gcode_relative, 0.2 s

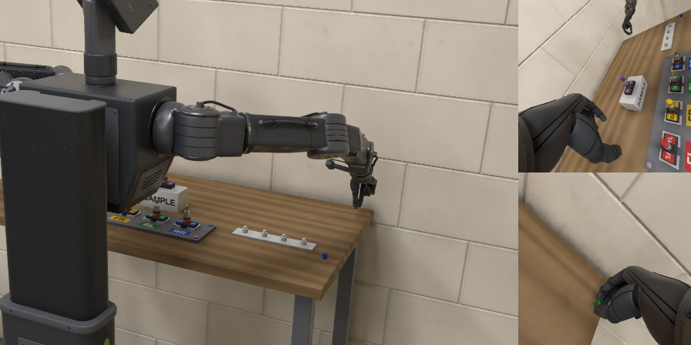R 677 -417 909, 0 0 -100, 100 0 0, 5, tips 13 30 105, 20 49 105, 6 47 105, -8 33 51, -18 33 46. L 431 260 1042, 0 0 -100, -82 58 0, 28, tips 13 -11 104, 13 -68 105, 5 -37 62, -8 -33 55, -18 -33 50. Base. Camera -1072 -769 1567, 89 33 -31, 36 -93 5

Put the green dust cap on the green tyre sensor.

T1 G91 G1 X-16.3 Y24.7 Z34.7 A0.0 B0.0 C0.0 S0.0
T2 G91 G1 X0.0 Y0.0 Z0.0 A0.0 B0.0 C0.0 S28.4
